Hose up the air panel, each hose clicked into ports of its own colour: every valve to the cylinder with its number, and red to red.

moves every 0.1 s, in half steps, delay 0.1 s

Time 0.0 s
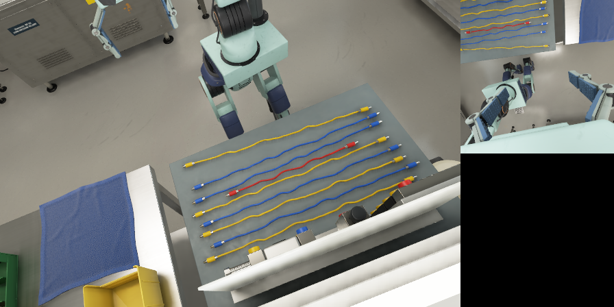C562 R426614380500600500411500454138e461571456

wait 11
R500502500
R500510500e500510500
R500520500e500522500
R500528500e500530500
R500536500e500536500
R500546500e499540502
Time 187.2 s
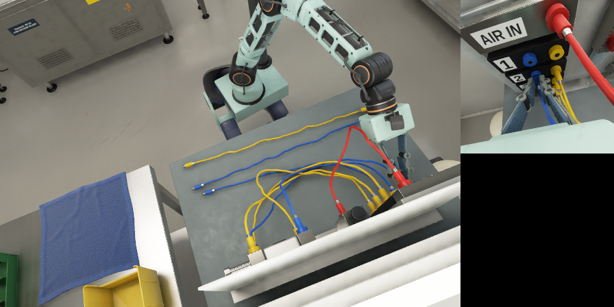C562 R571688310526564428406500466013e506640436

hold
hold
R500500500
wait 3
R500500500500500500512
hold
hold
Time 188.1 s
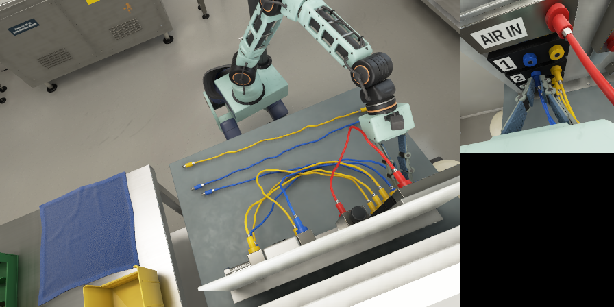C562 R571688310526564428406500466020e506640435

hold
hold
R497494514502500501500
R490484535
R482476555502502501500
R472478573502504501500
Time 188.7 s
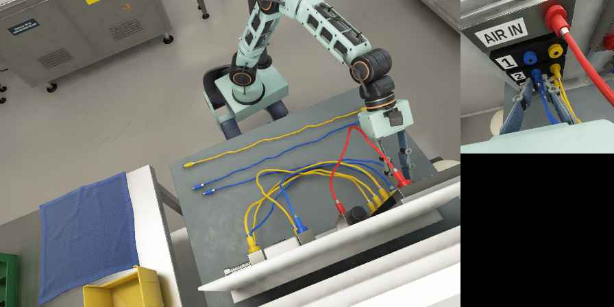C562 R570686314526564428406500466025e504638438

R464484583504508502500
R458490593506512502500
R457494595506512502500
R455496594506512502500
R449498589506516502500
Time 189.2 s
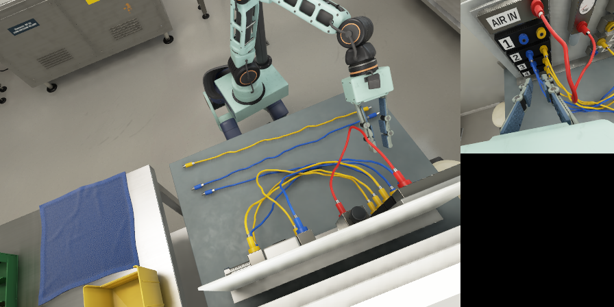C562 R561681337520567428404500473025e480632445

R440496584506520500500
R425498569506524500500e424512465
R406502550507530503500e437512474
R398510521507534503500e454510486
R396514496508536501500e465508496
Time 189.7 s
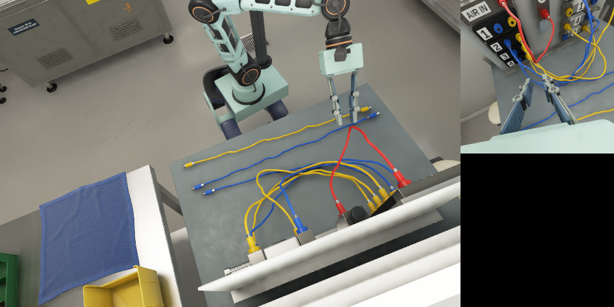C562 R542681358506570429400500492025e454634433

R394516480508538501500e471506501
R395518472508538501500e478504502
R399518467508536501500e481504505
R398518465506534500500e483504506
R401518468505534498500e484504507
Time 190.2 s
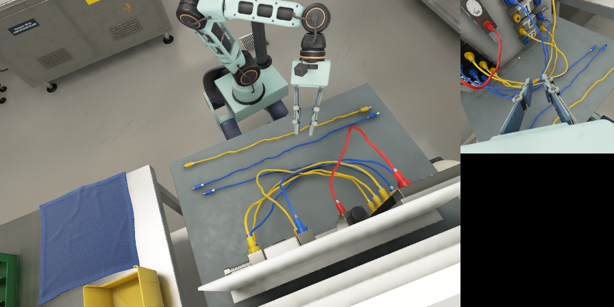C562 R514686352483575436403500525025e445636433

R399518467505534498500e488502508
R399520467505534498500e495500507
R403522469505534498500e500500504
R403524469505536498500e506498502
R403526469505536498500e513496501
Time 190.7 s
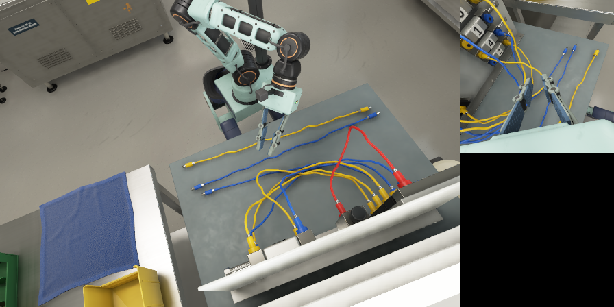C562 R486691343467579448416500554025e441636435

R408530471505534498500e518494499
R408536471503534497500e521494496
R410540472503534497500e522496488
R415544476504534495500e512502475
R420548478502534494500e496510462
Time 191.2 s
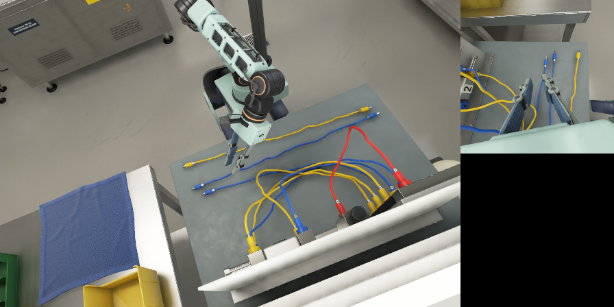C562 R460700335454582466439499579025e446635433

R427548479502532496500e479518455
R440546482501526498500e474520457
R450546484501522498500
R463540489500516500500
R477534493500512500500
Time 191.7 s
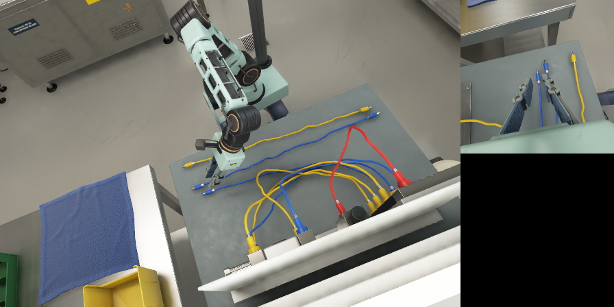C562 R441713329450585482463499593025e441640422

R488524497
hold
hold
hold
hold
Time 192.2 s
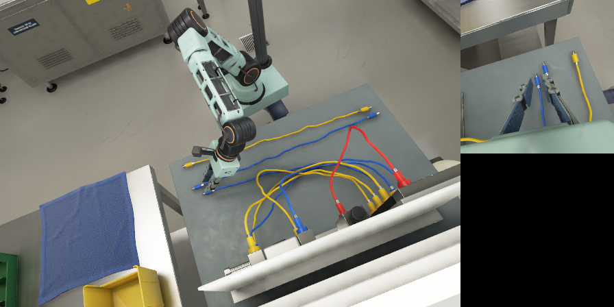C562 R438718328449585484469499595025e439642418

R501506498497500507500
R501514498495502513500
R502522496492502519500
R500526496490502524500
R502530494491500527500
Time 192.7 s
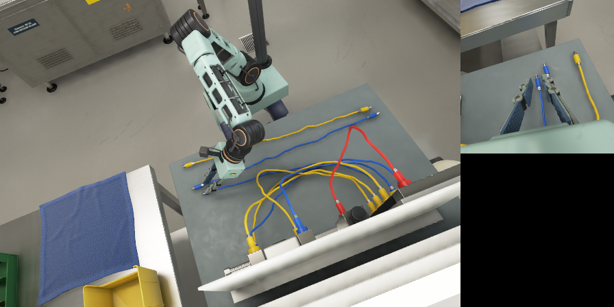C562 R438722328440578481470500595025e441642416

R502532496493500523500
R503532497493500517500
R503528499495500511500
R500522500497500507500
R500516500
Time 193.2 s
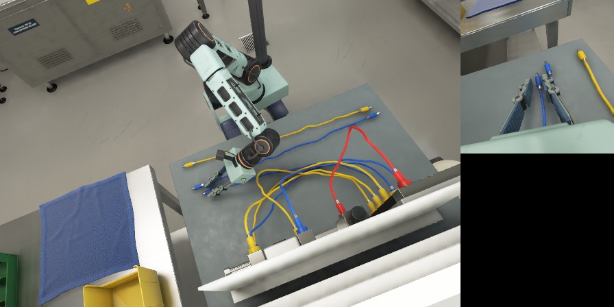C562 R438730327428565477470500595025e444645408

hold
R500502500500500500500
R500500500500500500475
hold
hold
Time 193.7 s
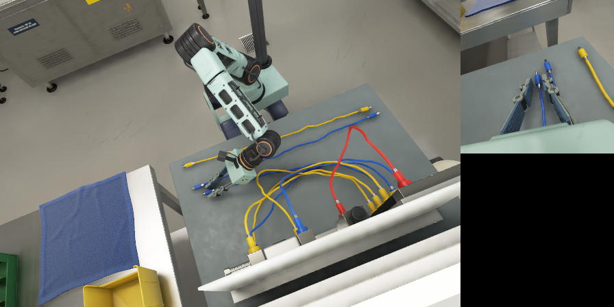C562 R438731327427564477470500595019e444646406

hold
hold
hold
hold
hold
R500484500
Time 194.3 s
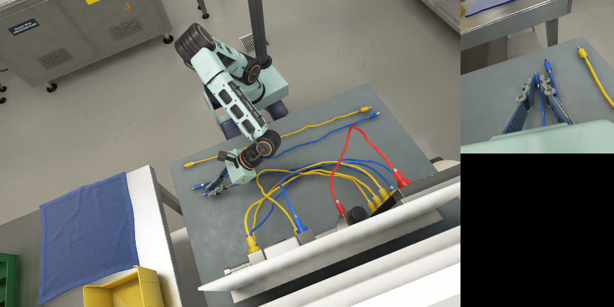C562 R438731327427564477470500595013e444646406

R500466500500498500500
R512456496500490500500
R525456491500478500500
R535466488499470502500
R538480485500466500500
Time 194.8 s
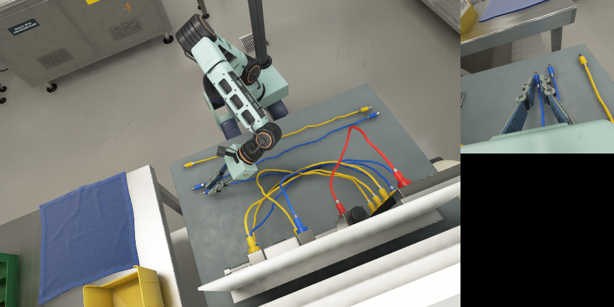C562 R441723326429564471462500593013e446642413

R542490482500462500500
R541494484500462500500e518480546
R541494484500462500500e520480547
R541496484500464500500e516484545
R539496484501464498500e513486542
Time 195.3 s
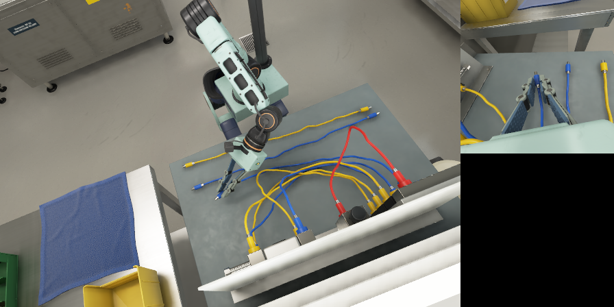C562 R452719322443564448433500574013e450636425

R539496484501462498500e509488541
R539496484500462500500e499492534
R539496484500462500500e482500523
R539494484500464500500e462506515
R539496484498464499500
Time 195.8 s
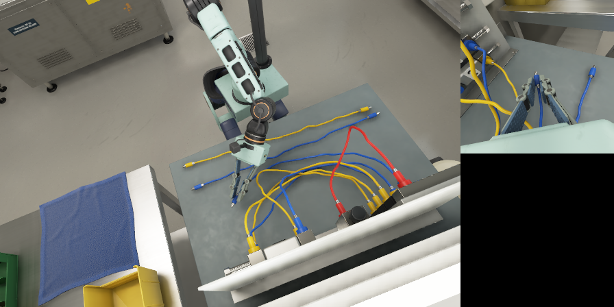C562 R463719318464564432411500546013e451634434

R540498482500462500500
R538496481500462500500
R539496479501464498500
R540498477500464500500e444524484
R541500474500462500500
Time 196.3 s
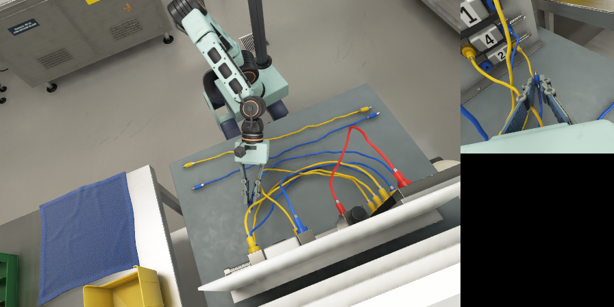C562 R474718313490564424401500512013e438638434

R541500469500462500500
R540502460500464500500
R544506451500466500500
R553510448500470500500e461550426
R559508457500478500500e483542430
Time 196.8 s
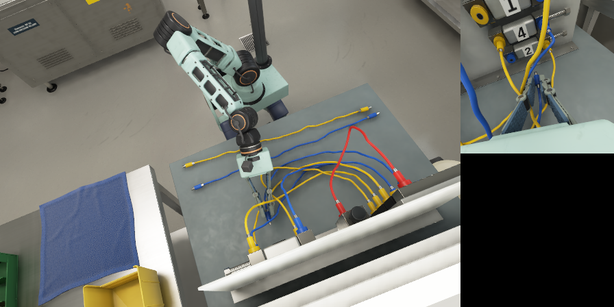C562 R486718302517564425403500477013e424648422

R560504475500488500500e511516453
R557500493498494499500
R542498502
R533502505
R522502505
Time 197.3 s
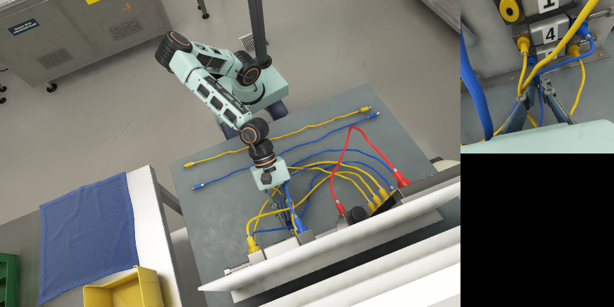C562 R500719296525564427406500467013e426652411

hold
hold
R504500502
hold
R502498501
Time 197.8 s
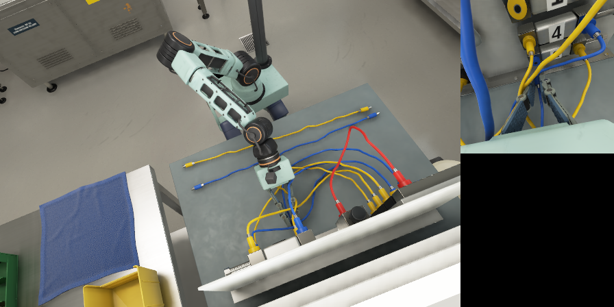C562 R503719297526564427406500466013e427652410

R499494491
R499490480
R502492475
R505496476
R506500481
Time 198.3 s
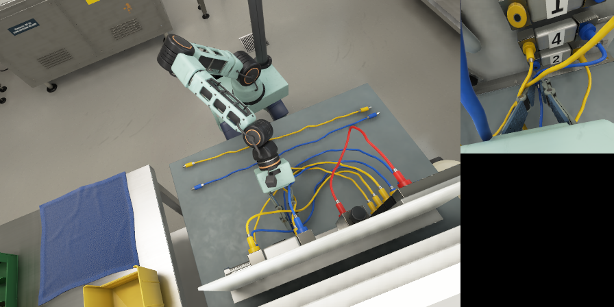C562 R503717293526564427406500466013e427653407

R506500485
R505498487
R507498483
R508500481498502499500
R509500478
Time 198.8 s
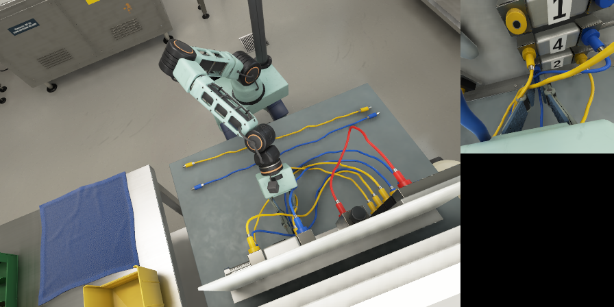C562 R504717290526564428406500466013e428655404

R510500476496500498500
R512498470
R514498467494500498500
R515498463493500497500
R514498467
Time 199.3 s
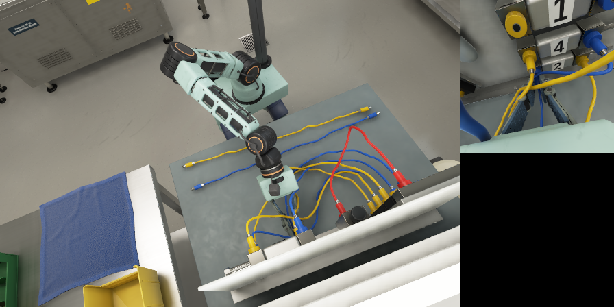C562 R504717288526564427406500467013e429656402

hold
hold
R508500480496500498500
R506500491500500500500
R502502501502500501500
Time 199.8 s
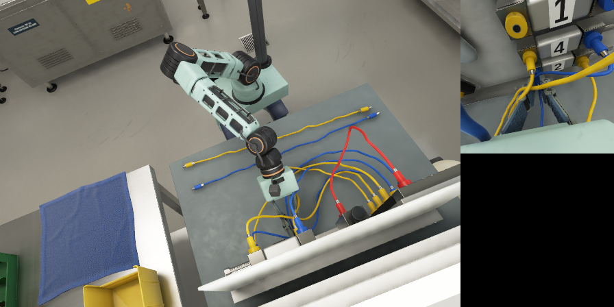C562 R504717288526564427406500467013e429655402

R499502508504500502500
R501502509
R501502509
hold
hold
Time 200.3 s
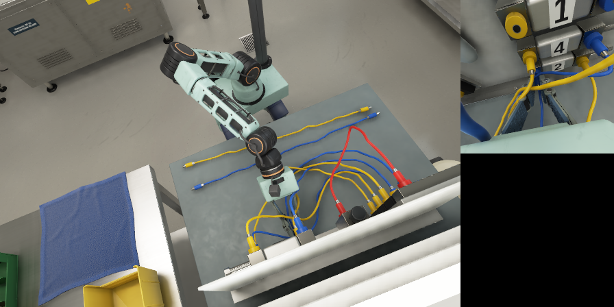C562 R504717288526564428406500466013e428655402

hold
R499498502500500500500
hold
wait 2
R500500500500500500500
hold
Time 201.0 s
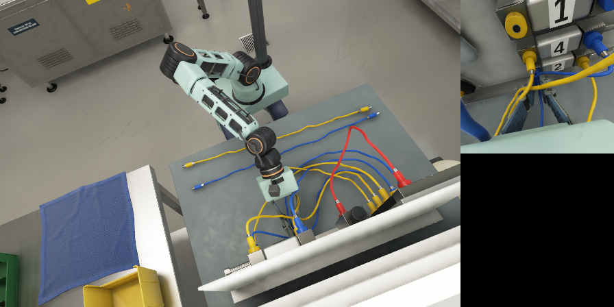C562 R504717288526564427406500466013e428655403

hold
hold
R500500500500500500511
hold
hold
hold
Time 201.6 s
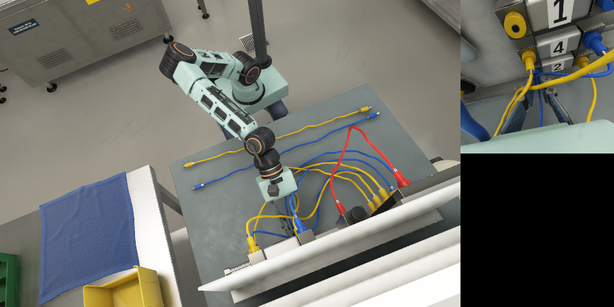C562 R504717288527563427406500465022e427656403

R502496505502502501500
R497488524506504502500
R490480546
R484468565502498501500
R480460576502494501500
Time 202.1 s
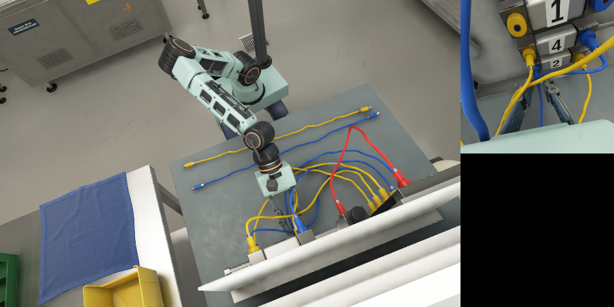C562 R502715293525565428406500467024e427653407

R476454585504492502500e451500568
R475454587506490502500e440516562
R475454589506490502500e438524561
R476452592506488502500e442530558
R479454593506486502500e444534553
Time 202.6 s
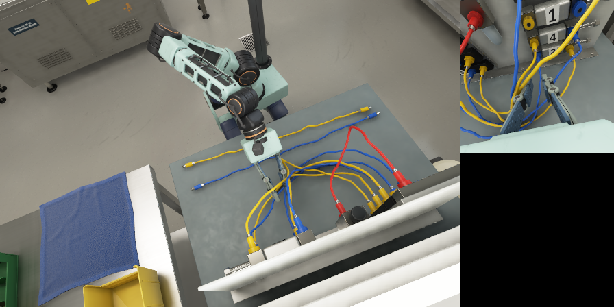C562 R496703315530567432408500460024e414654426

R489456597506484500500e448538543
R508462596508478501500e456538523
R528468591507472503500e470534501
R546478577507466505500e483526478
R564486565507462505500e498516458
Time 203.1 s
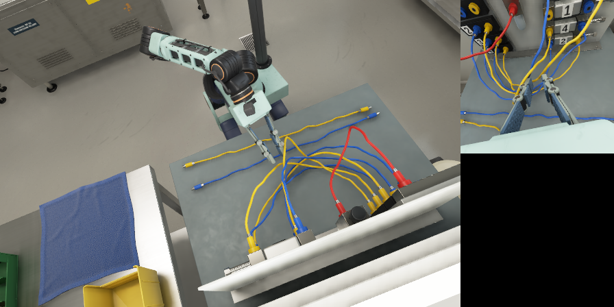C562 R496692341540571441417500444024e401663435

R574494552507462503500e510508444
R578500542507464505500e519502438
R580502537505464504500e526498435
R582504538505464504500e532498433
R582504538505464504500e536496433
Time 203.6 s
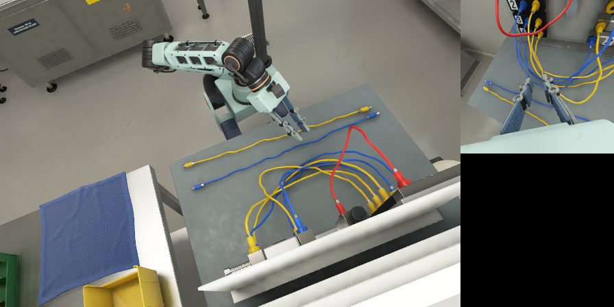C562 R516690355553575462441500419024e404665421

R582506538505464504500e542496433
R583510536503464503500e548496435
R582512538502464505500e553498438
R579514539502466505500e557498439
R581520539500464504500e564500439
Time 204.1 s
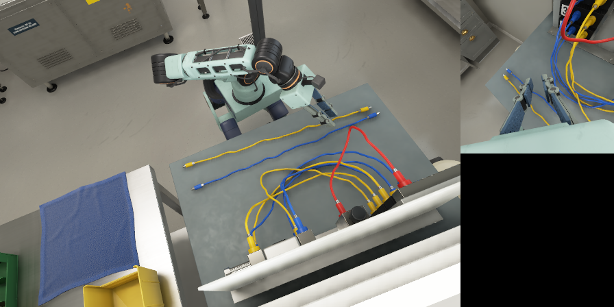C562 R538692365559579484472501404024e417663403

R580526541500464504500e566502443
R580532543500464504500e570504444
R580538543500466504500e574508446
R575544544500466504500e577512449
R570546541500468504500e575516455
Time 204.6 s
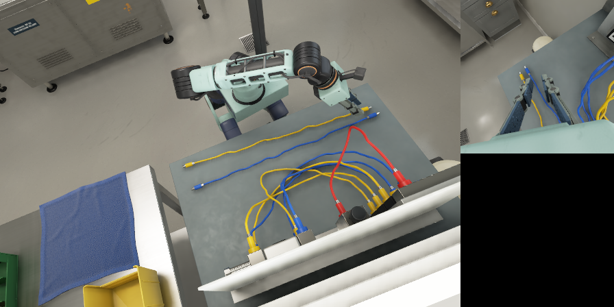C562 R560700377556583504505502400024e437663387

R563546536498472504500e570518461
R551544529499478502500
R537540521499482502500
R525536512500486500500
R517528507498492499500
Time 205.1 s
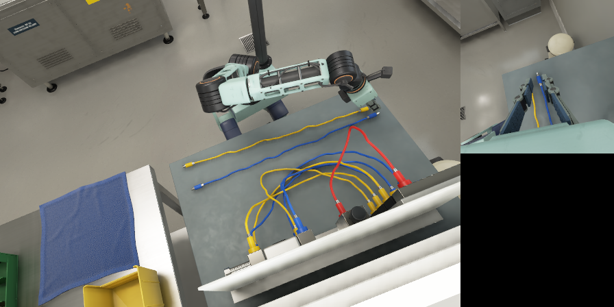C562 R576712386550585518530502405024e454668377

R506516502
hold
hold
hold
R500508500503500493500
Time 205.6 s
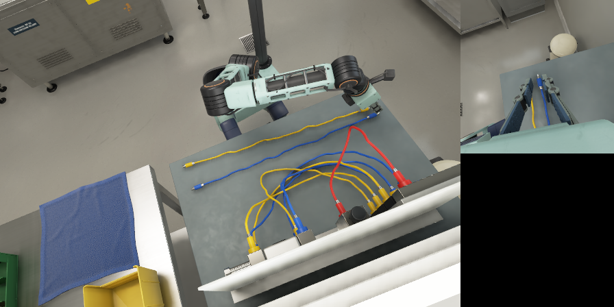C562 R578716387550585519533501406024e456669376

R500518500505498487500
R499528497506500479500
R498534499508500475500
R496536500508500475500
R497538501507500477500
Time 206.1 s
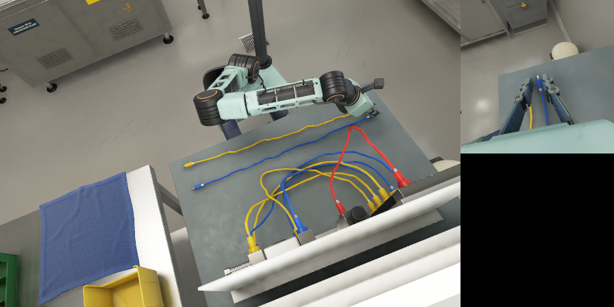C562 R578722387561576523534501406024e448678372

R497534501505500483500
R498528499505500489500
R500520500503500493500e487512499
R500516500e492498503
R498508499501500498500e497496503
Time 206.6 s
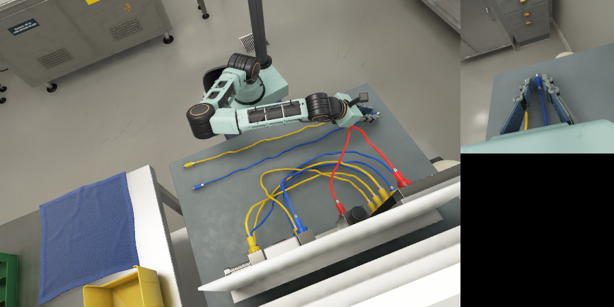C562 R577730387572565526534500406024e439689370

hold
R500500500
hold
R500500500500500500475
hold
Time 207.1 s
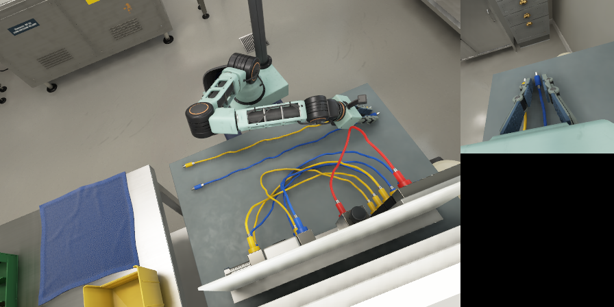C562 R577731387572564526534501406024e439688370

hold
hold
hold
hold
hold
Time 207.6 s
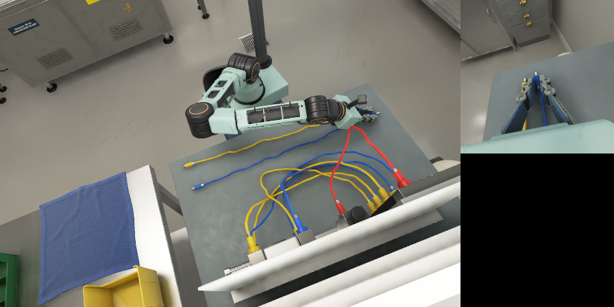C562 R577731387572564526534501406013e439688370

hold
R500484500
R499464497
R499442487499508502500
R498432473500520500500
R496434462500530500500
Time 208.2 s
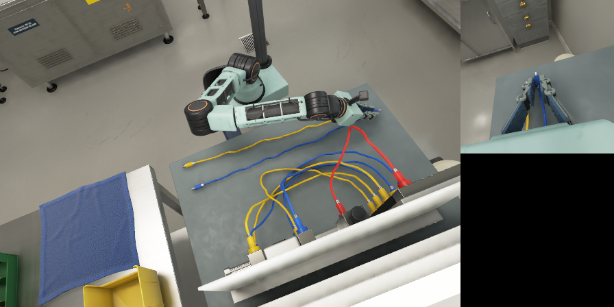C562 R577724386573564525532501405013e438684372

R494442452500534500500
R494448450500536500500
R496454451500538500500e493434555
R496454451498538499500
R494454450498538499500
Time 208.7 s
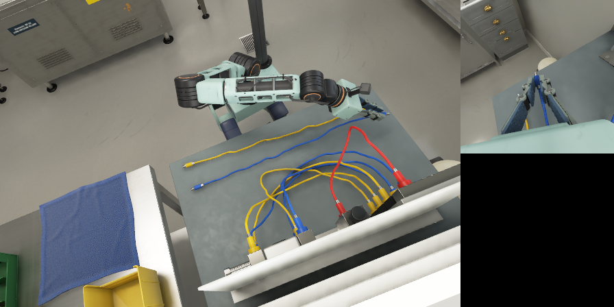C562 R576708373576564501500501400013e435666386

R494454450500538500500
R496454451500538500500
R497454449500538500500
R497452449498538499500
R495454448498538499500
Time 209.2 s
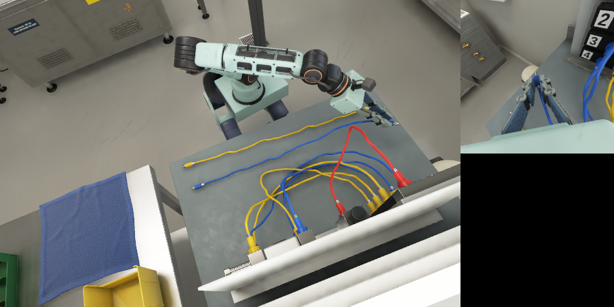C562 R575696360572565474465501406013e440648404

R495456453500538500500
R495458448500538500500
R494462450500538500500e561470553
R492466451499538502500e564476550
R492468451499538502500e569478548
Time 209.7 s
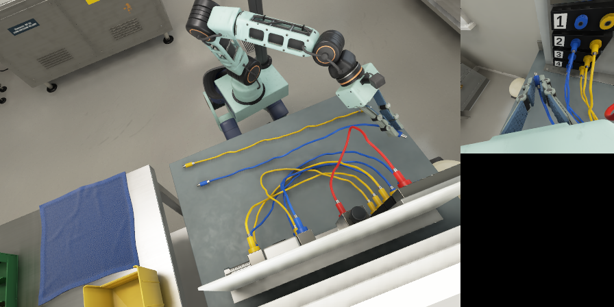C562 R574684346558565450434501425013e455637421

R489476452498538499500e565484537
R486482455498536499500
R487486458497534501500
R489490459499530502500
R492496460500524500500
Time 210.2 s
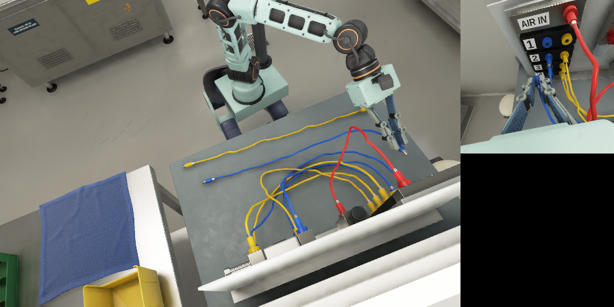C562 R570677333537565433412501452013e470634426

R495498459500520500500
R502498464500512500500
R505500472500506500500
R503500486
R502500496
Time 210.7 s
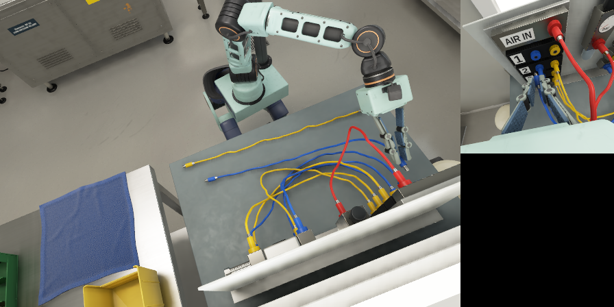C562 R570676323526565429406501466013e475638415

hold
hold
hold
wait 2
R496484483497500501500
R495470465
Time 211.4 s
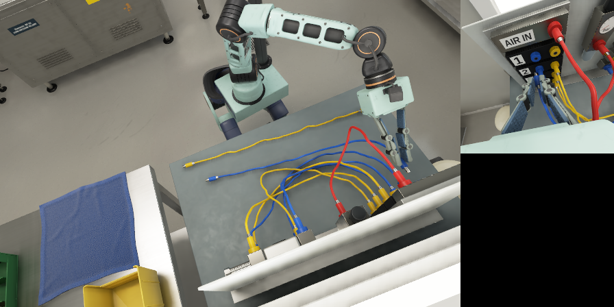C562 R570676322526565428406501466013e475638415

R499478465498500499500
R505492476
R507498483
R504500484
R503502486e504510480
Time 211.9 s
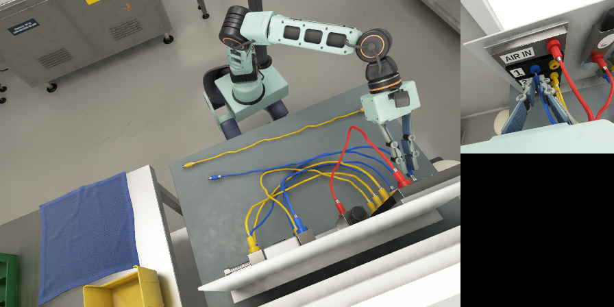C562 R570672315526564427406500466013e477640409

R504500484498502499500e503512477
R506502481
R505502478496500498500
R504502474496500498500
R505504467
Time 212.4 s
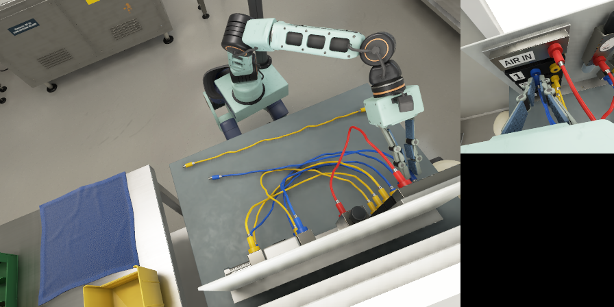C562 R571672312525563427406500467013e478643405

R506504464494500498500
R504504465493502497500
hold
R504506465
hold
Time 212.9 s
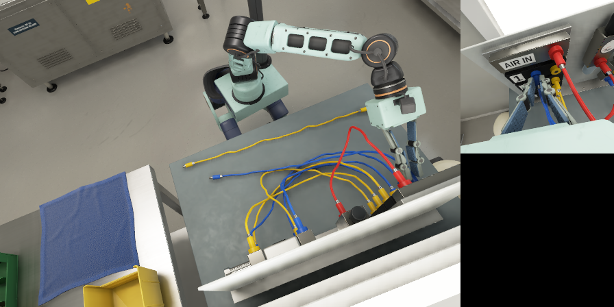C562 R571672311525563427405500468013e479644403

hold
R503504477496500498500
R503502488498498499500
R501502498500498500500
R500500504
R500500504
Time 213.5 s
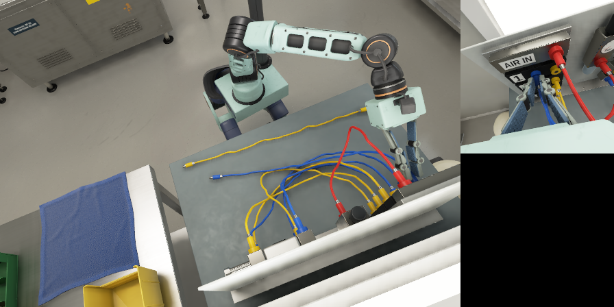C562 R571672311525564427406500467013e478643404

R500500504502498501500
hold
hold
R500500500500500500500
hold
